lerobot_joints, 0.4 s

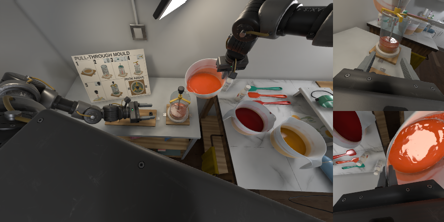R joints 108 2 -116 75 -69 7 143, 645 -79 279, 27 -7 -96, -32 93 -16, 4. L joints 46 67 -111 116 28 5 -133, 411 233 114, 56 -77 -31, -81 -58 0, 70. Torso joints 885. Base. Head 21 59. Camera 115 25 705, 48 19 -86, 36 -93 0
{"right_j1.pos": 107.7, "right_j2.pos": 2.0, "right_j3.pos": -116.5, "right_j4.pos": 74.9, "right_j5.pos": -68.9, "right_j6.pos": 7.3, "right_j7.pos": 143.3, "right_grip.pos": 3, "left_j1.pos": 45.8, "left_j2.pos": 66.8, "left_j3.pos": -111.2, "left_j4.pos": 115.6, "left_j5.pos": 28.0, "left_j6.pos": 5.5, "left_j7.pos": -133.5, "left_grip.pos": 64, "t1.pos": 884.7, "forward.pos": 0.0, "left.pos": 0.0, "turn_left.pos": 0.0, "pan.pos": 21.2, "tilt.pos": 59.1}

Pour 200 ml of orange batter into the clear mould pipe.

{"right_j1.pos": 105.2, "right_j2.pos": 4.1, "right_j3.pos": -115.4, "right_j4.pos": 70.7, "right_j5.pos": -67.0, "right_j6.pos": 12.7, "right_j7.pos": 139.2, "right_grip.pos": 0, "left_j1.pos": 45.7, "left_j2.pos": 66.9, "left_j3.pos": -111.2, "left_j4.pos": 115.7, "left_j5.pos": 28.2, "left_j6.pos": 5.6, "left_j7.pos": -133.6, "left_grip.pos": 64, "t1.pos": 885.0, "forward.pos": 0.0, "left.pos": 0.0, "turn_left.pos": 0.0, "pan.pos": 21.3, "tilt.pos": 58.9}
